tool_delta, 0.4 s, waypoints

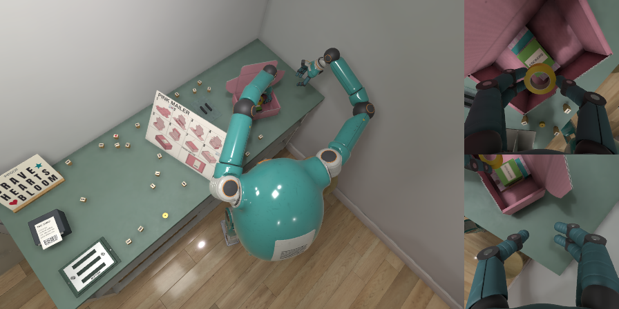R 507 1118 964, -32 94 15, 14 -11 98, 40, tips 0 -29 145, 12 28 147, -12 28 146. L 307 1217 885, 2 100 4, 90 0 -45, 41, tips 0 29 145, 12 -29 147, -12 -29 146. Base. Camera 2133, 11 91 40, 99 -12 0

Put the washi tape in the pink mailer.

R500500500500500500501t500500500i500501500m500500500 L503497511500501500485t500488497i500510498m500509498 B500500500
